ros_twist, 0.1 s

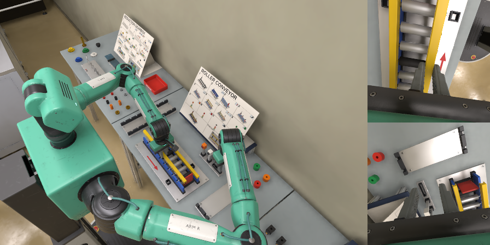R 550 -259 229, 0 0 -100, -98 18 0, 38. L 408 19 121, 0 0 -100, -100 1 0, 14. Base. Camera 79 -618 1217, 37 52 -77, 80 -60 -1

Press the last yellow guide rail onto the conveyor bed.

right_twist: {linear: {x: 0.000, y: 0.000, z: 0.000}, angular: {x: 0.00, y: 0.00, z: 0.00}}
right_gripper: {position: 0.038}
left_twist: {linear: {x: -0.035, y: -0.003, z: -0.036}, angular: {x: 0.00, y: 0.00, z: 0.00}}
left_gripper: {position: 0.000}
cmd_vel: {linear: {x: 0.000, y: 0.000}, angular: {z: 0.00}}
